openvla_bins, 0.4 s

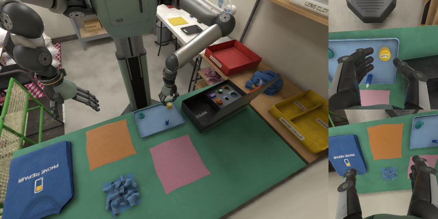R -341 -1 576, 0 59 81, 93 -29 21, 126, tips 0 -75 145, 23 74 147, 0 74 147, -23 74 147. L 30 -58 966, 0 58 81, 96 -22 16, 46, tips 0 32 144, 23 -31 147, 0 -31 147, -23 -31 146. Base. Camera 820, 0 -59 -81

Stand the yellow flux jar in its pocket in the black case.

128 128 128 128 128 128 255 128 128 128 128 128 128 128 128 128 128 128 128 128 130 132 128 128 128 93 128 128 128 128 128 128 128 128 128 128 128 128 128 128 128
